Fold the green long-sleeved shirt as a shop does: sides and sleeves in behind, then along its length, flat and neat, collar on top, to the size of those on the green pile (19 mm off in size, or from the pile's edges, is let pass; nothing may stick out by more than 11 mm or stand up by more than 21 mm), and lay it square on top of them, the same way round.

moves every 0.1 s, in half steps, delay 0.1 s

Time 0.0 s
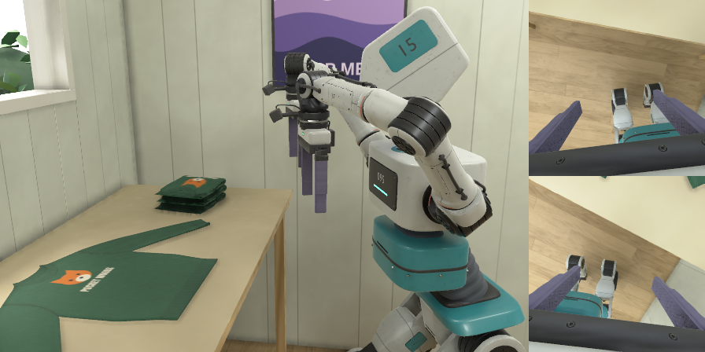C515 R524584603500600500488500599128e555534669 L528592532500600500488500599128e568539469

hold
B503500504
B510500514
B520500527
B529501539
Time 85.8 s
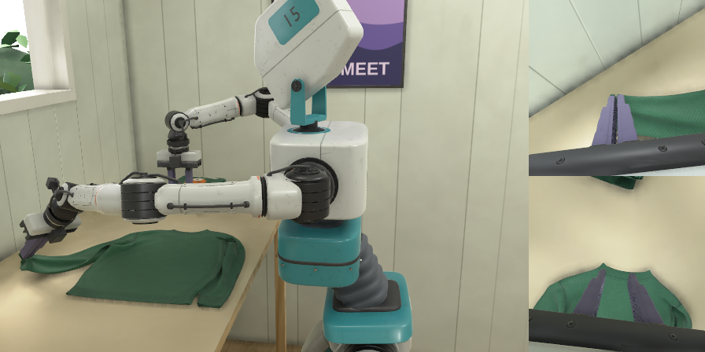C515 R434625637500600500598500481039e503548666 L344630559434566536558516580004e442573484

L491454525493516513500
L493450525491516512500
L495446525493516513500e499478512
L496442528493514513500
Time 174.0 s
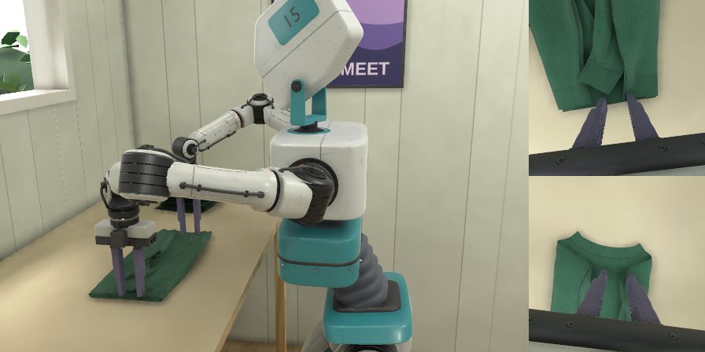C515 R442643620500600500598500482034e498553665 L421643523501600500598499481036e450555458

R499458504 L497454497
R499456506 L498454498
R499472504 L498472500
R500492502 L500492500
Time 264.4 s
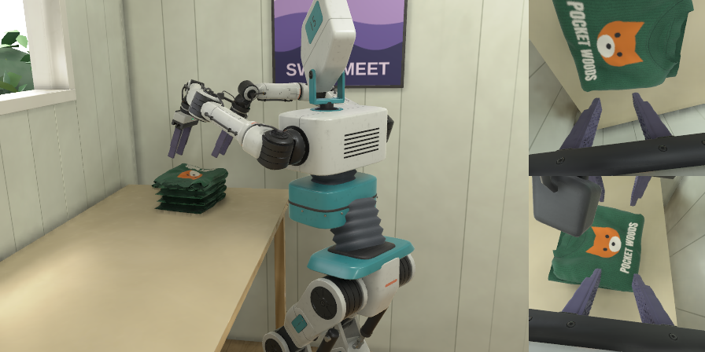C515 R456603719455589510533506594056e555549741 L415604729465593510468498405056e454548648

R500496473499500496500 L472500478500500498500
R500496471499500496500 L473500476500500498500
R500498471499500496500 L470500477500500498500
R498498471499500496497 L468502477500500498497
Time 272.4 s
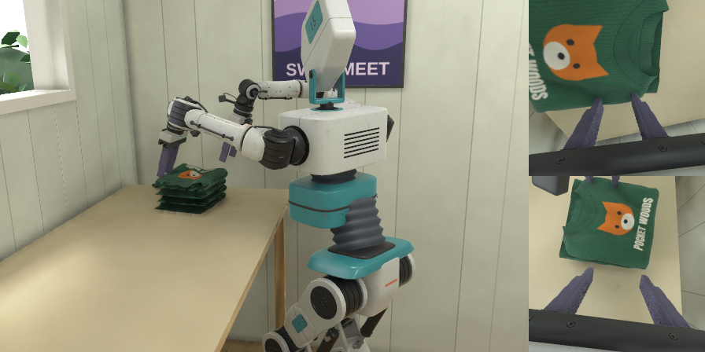C515 R465604709466594510533502595083e554546739 L406619713469595511467500405050e441552632

R493488496501500506500
R494490499501500506503 L500502500
R496494499501500506500
R496496499501500506500 L500500498
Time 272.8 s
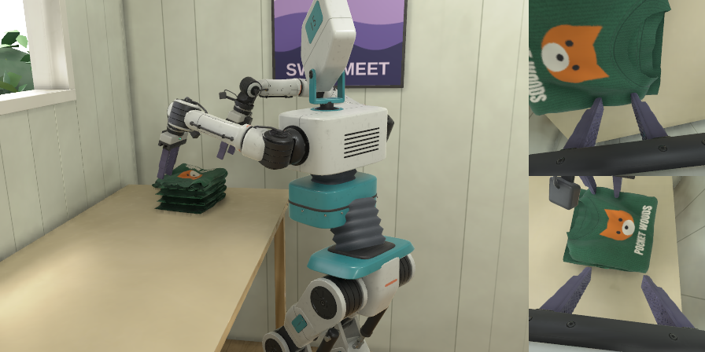C515 R464601709462592510532503595090e554545739 L406620713469595511467500405050e441553632

L503500497
L503500497
L503500495
L504500493
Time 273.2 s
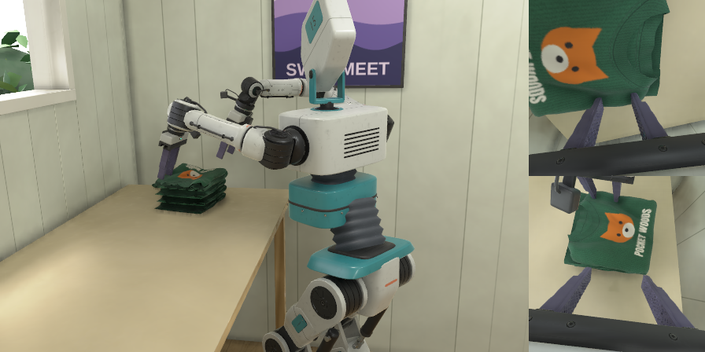C515 R463601709460591510532503595090e555545739 L407621713469594511467500405050e441553632

L504500493
L503500495
L503500495
L504500493
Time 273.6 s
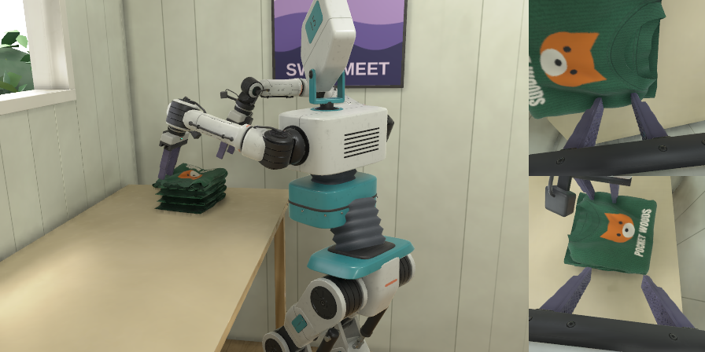C515 R463601709460591510532503595090e555545739 L407620711469594511467500406050e440552630

L503500495
L503502497
L503502497
hold
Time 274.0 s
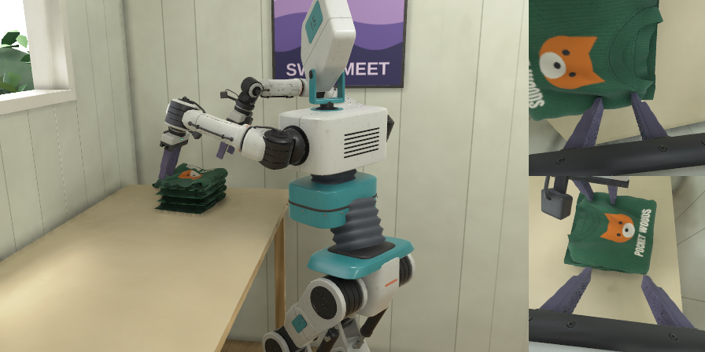C515 R463601709461591510532503595090e555545739 L408621710469594511467500405050e439552629

L500500498
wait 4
L500500498
L499500494
L499500494
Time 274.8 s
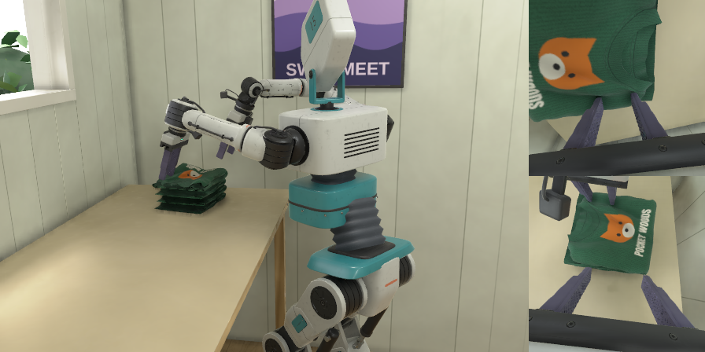C515 R463601709461591510532503595090e555545739 L408621709469595511467500405050e439552628

L499500496
L501500496e501492494
hold
hold
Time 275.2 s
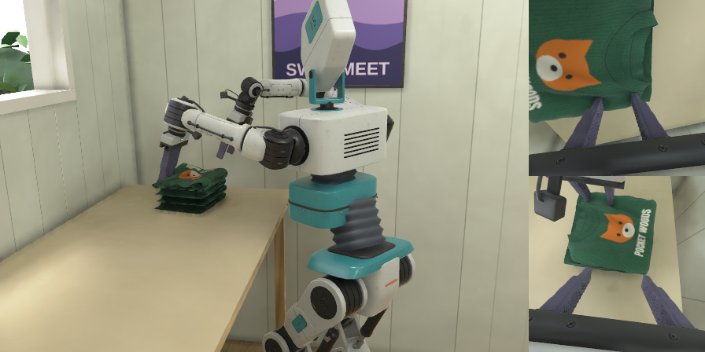C515 R463601709461591510532503595090e555545739 L408621708469595511467500406050e439551627

L500504500
hold
L500504500
L502502498
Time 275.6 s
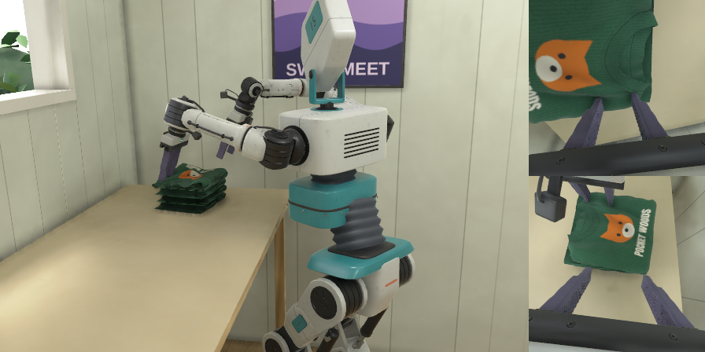C515 R463601709461591510532503595090e555545739 L408621708469595511467500405050e439551627

L504502499
L504500499
L505500497
L505500497
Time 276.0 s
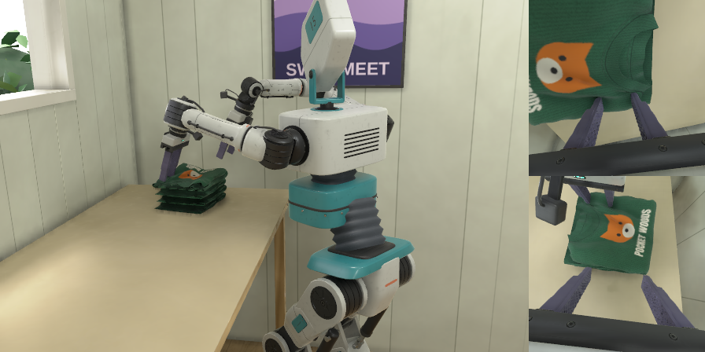C515 R463601709461591510532503595090e555545739 L409621708469594511467500405050e439551627

L504500499
L504500499
hold
hold
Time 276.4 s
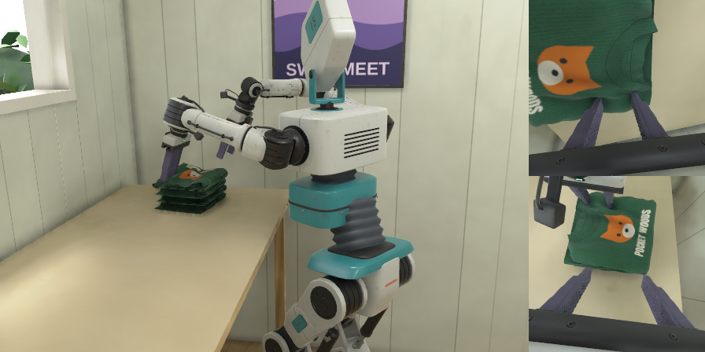C515 R463601709461591510532503595090e555545739 L410621708469594511467500405050e439551626

hold
L500498500
L500494500
L500488500
L500482500
L498478502
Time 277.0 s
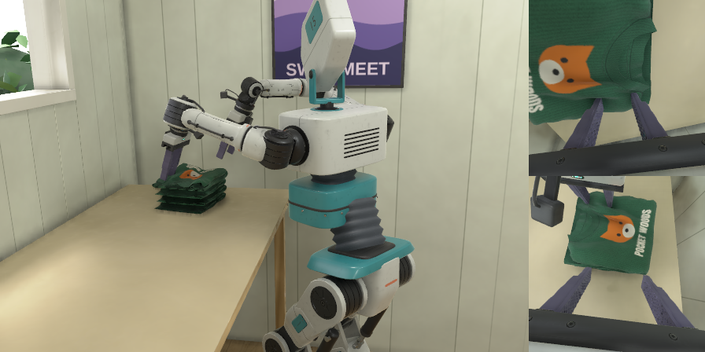C515 R463601709461591510532503595090e555545739 L410620708469595511467500405050e439550626

L498476502
L500476502
L500478502502500500508
L501480504
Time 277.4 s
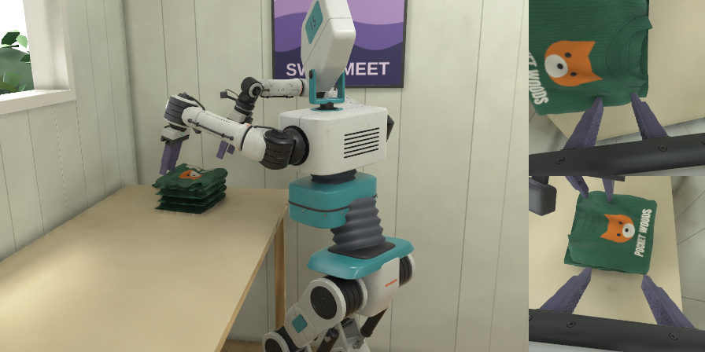C515 R463601709461591510532503595090e555545739 L410615708469594511467500405050e439549626

L503480507500500502516
L506478511500500502500
L507478516502500502524
L508478520502500502500
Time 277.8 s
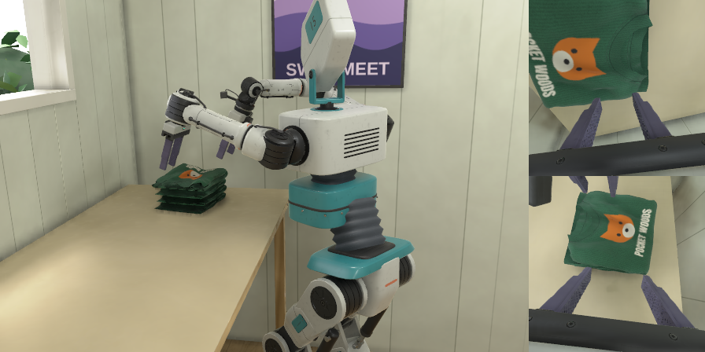C515 R463601709461591510532503595090e555545739 L410611709468594511467500406055e441547627

L509478524502500502508e517486524
L512476529502500502500
L514476532501500504508
L515476534
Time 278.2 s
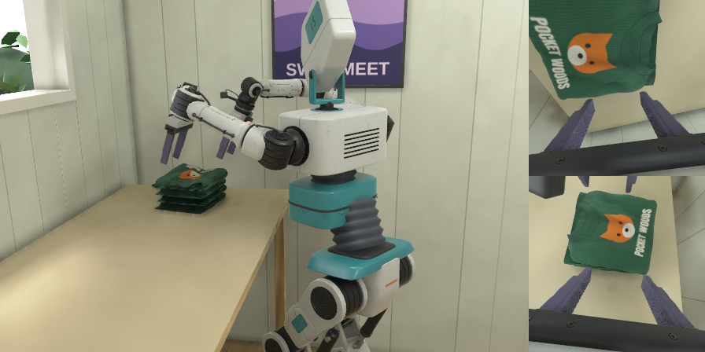C515 R463601709461591510532503595090e555545739 L412606714467594512467501405082e444545632

L515478534
L510488521
L503496507502500502500
hold
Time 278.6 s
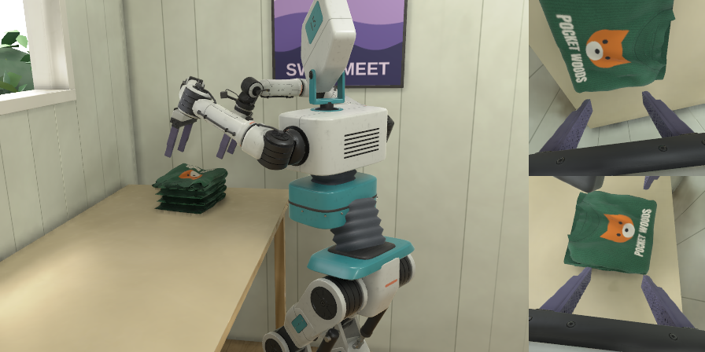C515 R464601709461591510532503595090e555545739 L415601721465593512467500405090e448544639

L498500498500500500500
hold
L498502500500500500490
L481508492
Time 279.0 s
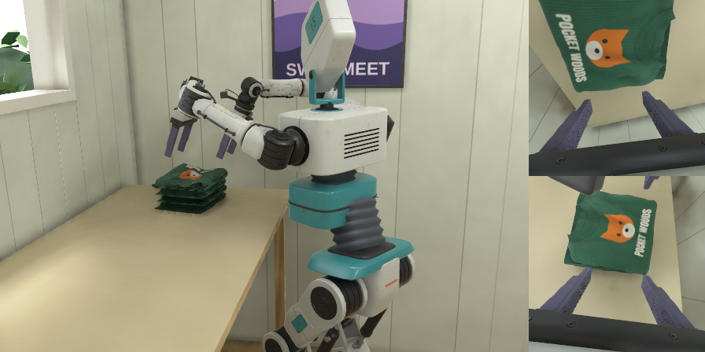C515 R463601709461591510532503595090e555545739 L415600721465593513467501405090e448544638

L463514484498500498480
L457518481
L459520481498500498490
L463518484
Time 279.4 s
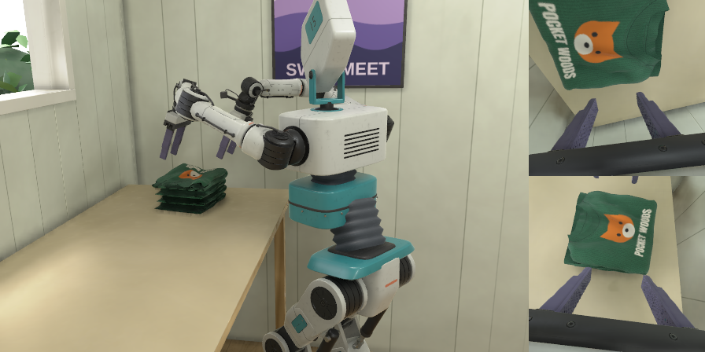C515 R463601709461591510532503595090e555545739 L409603718466593512467500405070e446546637

L466520485500500498490
L470522485498500498500e493508492
L472524486498500498493
L476526487
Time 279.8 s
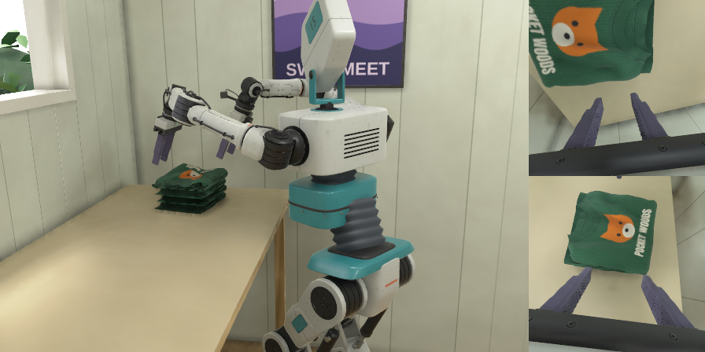C515 R463601709461591510532503595090e555545739 L402607715468594512467501406050e444549635

L478530487500500500493
L480530488500500500500
L482532488498500498492
L486530491
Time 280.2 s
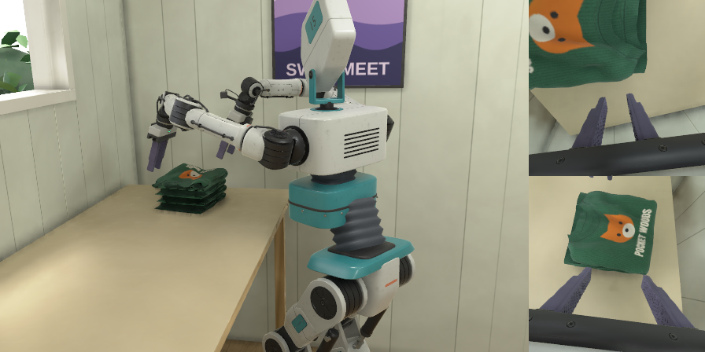C515 R463601709461591510532503595090e555545739 L396614712468594511467500406036e442552633

L491526494
L497522495
L500520498
L504516501
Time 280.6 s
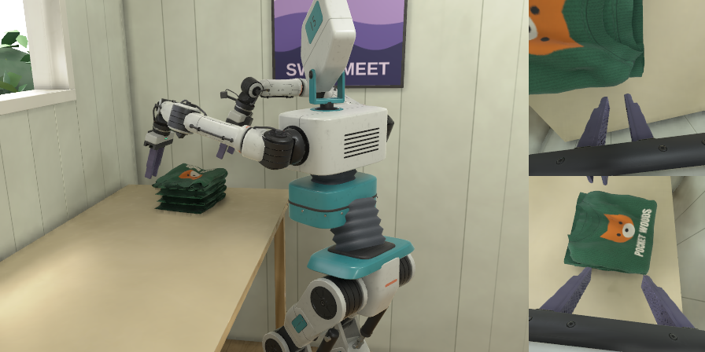C515 R463601709461591510532503595090e555545739 L394620710469595511467500406028e440556632

L504510499
L505506497
L505504497
L507500497
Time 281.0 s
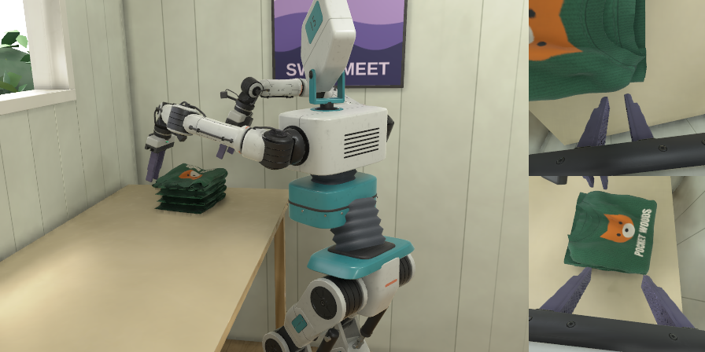C515 R463601709461591510532503595090e555545739 L395623710469595511467500406028e440556632

L509500498
L511500496
L511500496e500490492
L511500496
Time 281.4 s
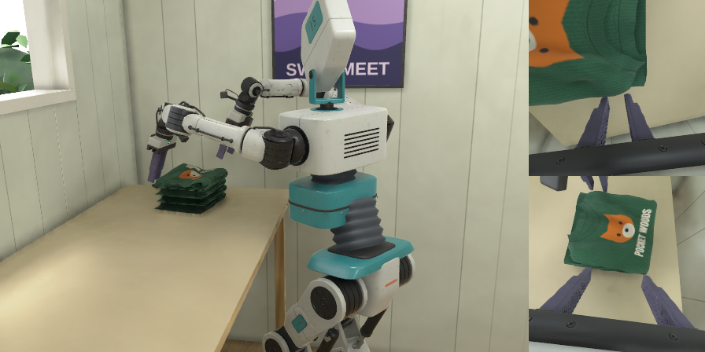C515 R463601709461591510532503595090e555545739 L397623709469595511467500406028e439556630

L513500497
L513502495500500500497
L511502494
L511500496
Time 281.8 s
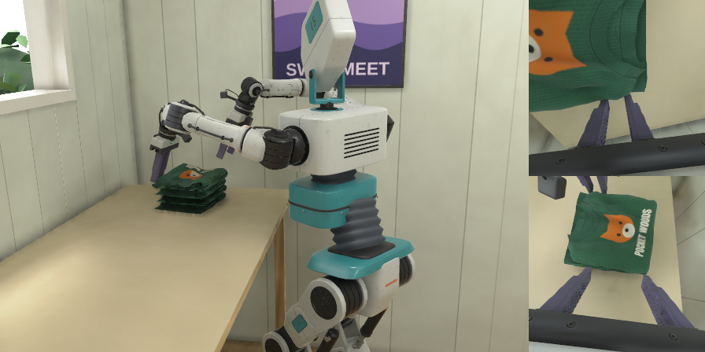C515 R463601709461591510532503595090e555545739 L400623708469594511467500406028e439554628

L513500497500500500496
L513500497
L511500496
L511500496
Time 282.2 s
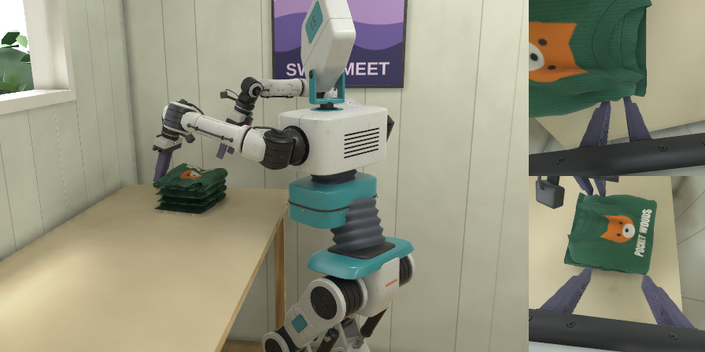C515 R463601709461591510532503595090e555545739 L402623707469594511467500406024e438554627

L511502496
L509502496
L507502497500500498503
L504500499
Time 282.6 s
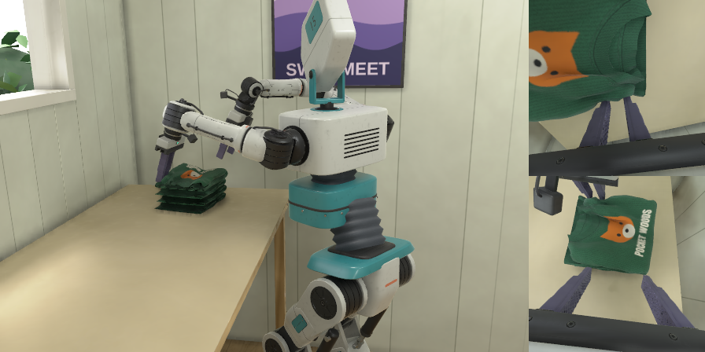C515 R463601709461591510532503595090e555545739 L404623707469594511467500405024e438553625

hold
hold
L500502500498500500497
hold
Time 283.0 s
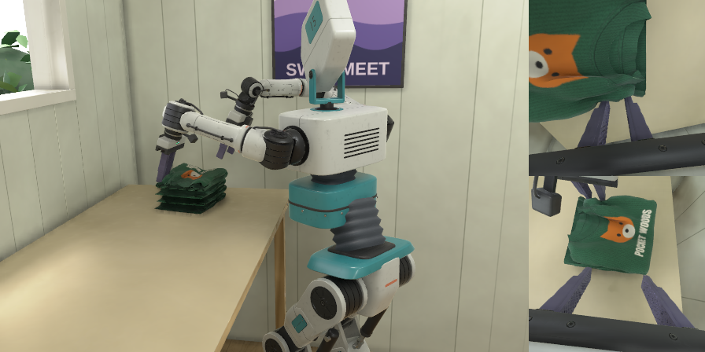C515 R463601709461591510532503595090e555545739 L405623706469595511467501405027e438553625

hold
L498498500500500500496
L496498501500500500509
L493496503
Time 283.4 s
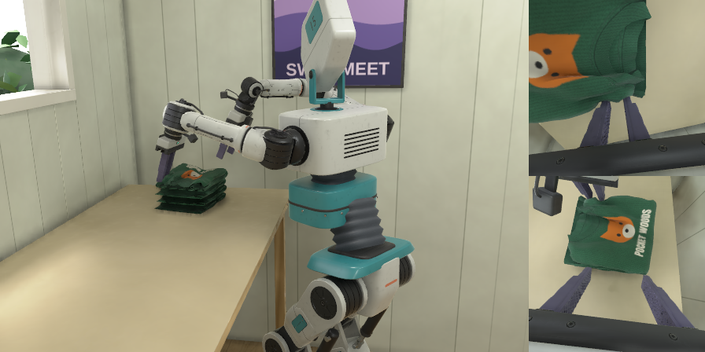C515 R463601709461591510532503595090e555545739 L405623706470595510467500405023e438553626

L491496504
L489496504
L489498504
L487496505
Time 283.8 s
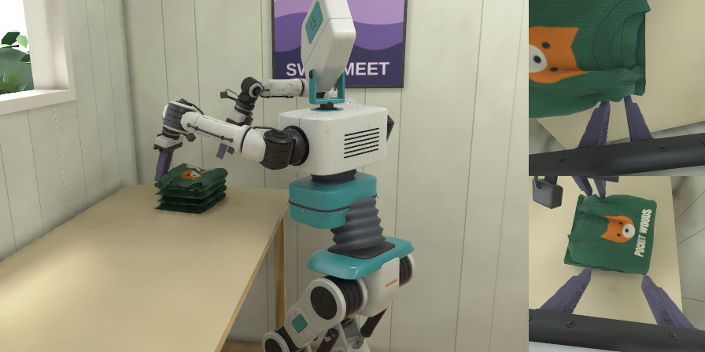C515 R463601709461591510532503595090e555545739 L403622707470595510467500405026e438554627

L487496505
L487498505
L487498505
L485498505
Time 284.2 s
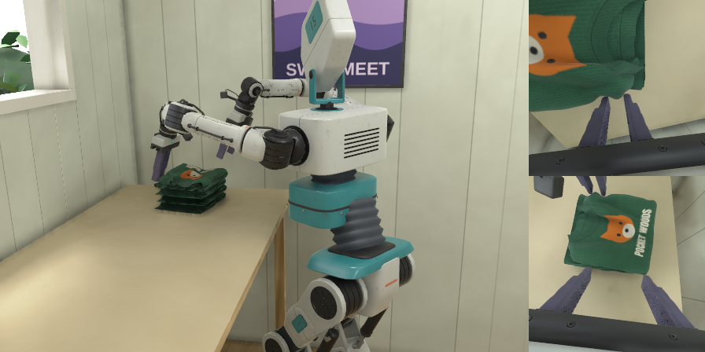C515 R463601709461591510532503595090e555545739 L400622708470595510467500405026e439554628

L485498505
L482500506
L484500507
L491500504
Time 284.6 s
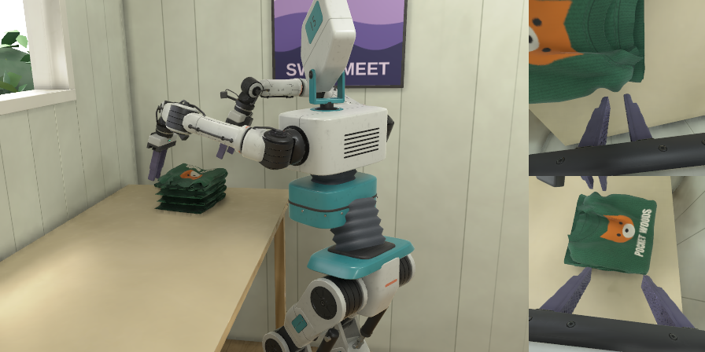C515 R463601709461591510532503595090e555545739 L396622709470595510467500405026e439556631

hold
hold
R503506497501500504504 L500488500502500502505
R506514491504500511508 L500478500502500502510
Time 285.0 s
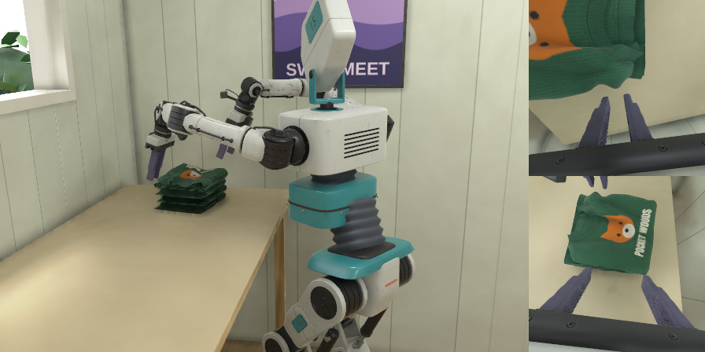C515 R463601709461591510532503595090e555545739 L395622710470595510467500405026e440556632

R508518490505502513500 L500474502e506484501
R506518491505502513512 L500476502500500500505e507484506
R504516491505500513500 L501476504
R506518491505500513504 L503476505500500500505
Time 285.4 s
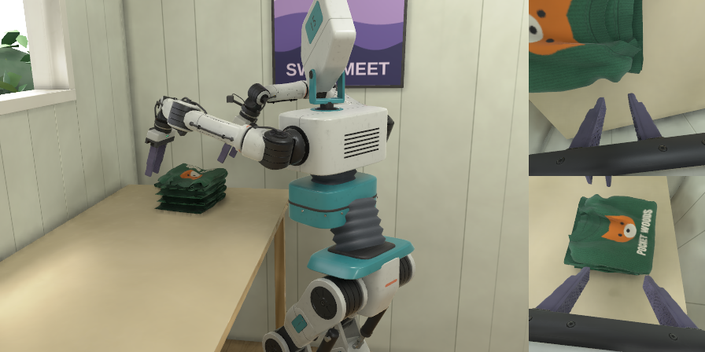C515 R465604707452587514533503594102e558546741 L395616710469594511467500405040e441553632

R506518493505500513500e509498504 L503478505500500502500
R504518491505500513504 L503480505500500502505
R502518492505500513500 L503482505
R502520492503500513503 L503482507502500500503
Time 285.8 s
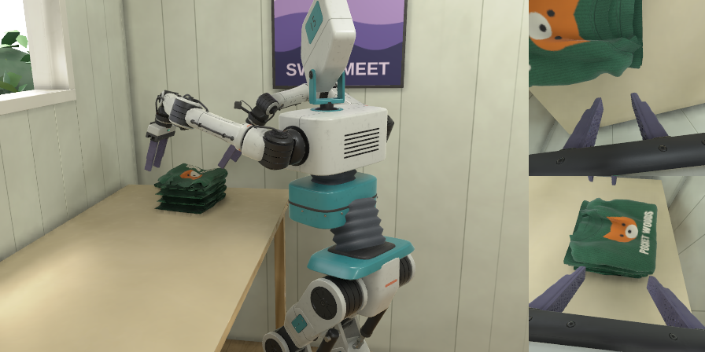C515 R466608705443580518533502594110e560546743 L396612711468594511467500406050e442551633

R501520494506500511500 L505484507
R502520492506500511503 L507484508500500502503
R502522492504500511500 L510484508500500502500
R501522494504500511503 L516486510502500502504
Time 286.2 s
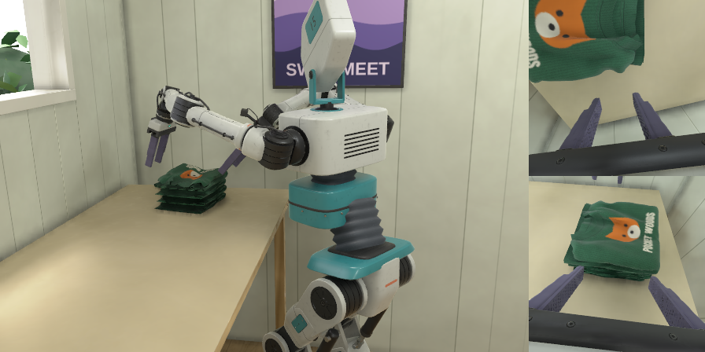C515 R466613703436574521533501594116e559549743 L397608713467594511467500406056e443550634

R501522494506500511500 L519486508
R502522492506500511503 L521486509500500502503
R499524494506500511500 L526486512
R499524494504500511503 L528486514500500500503
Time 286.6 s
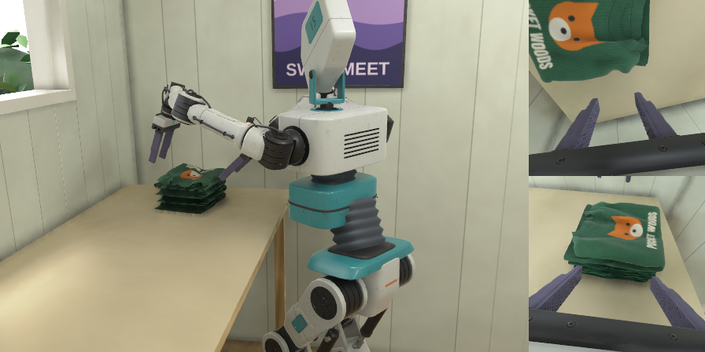C515 R466618702430567524533501594122e558553744 L401604715466593512467500406063e444548635

R499524494503500513500 L530488515502500500500
R499524494505500513503 L532490513502500502504e509484504
R499526494506500511500 L534490513
R499524496504500509500 L532490513
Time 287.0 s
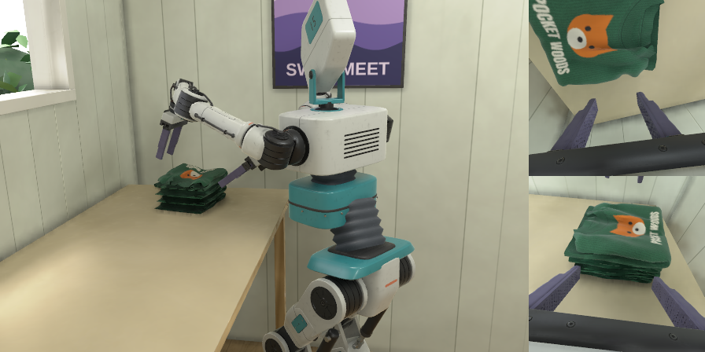C515 R466623700424559526533501595128e555559744 L407602718465593512467500405070e446545636

R498514498503500507500 L521496509
hold
hold
hold
